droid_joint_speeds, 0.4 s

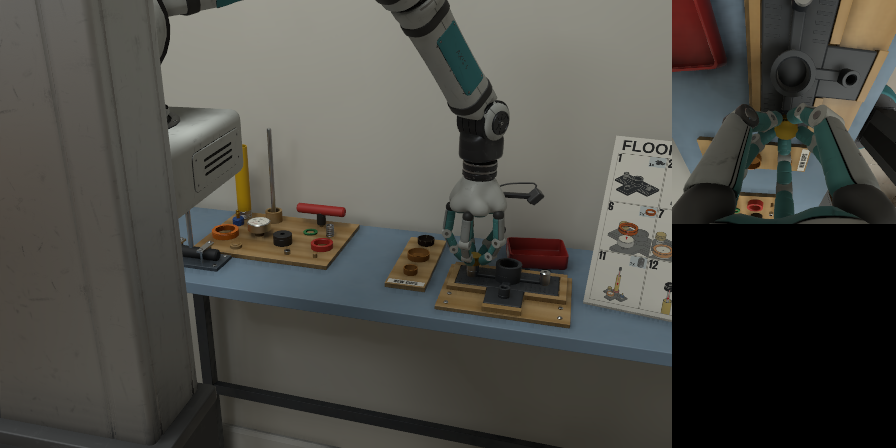R joints 36 70 71 0 39 -165, 572 -370 820, 0 0 -100, -63 78 0, 24, tips 0 -17 146, 19 -6 147, 13 18 146, -12 17 147, -17 -6 147. Torso joints 810. Base. Camera -592 -443 1356, 89 26 -38, 27 -96 -2

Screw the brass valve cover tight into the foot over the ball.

[0.00, 0.00, 0.00, 0.00, 0.00, 0.07, 0.94, 0.000, -0.005, 0.004, 0.002, -0.001, 0.005, 0.002, 0.004, 0.005, 0.000, 0.003, 0.004, -0.006, -0.003, 0.006, 0.000, 0.000, 0.000, 0.000]
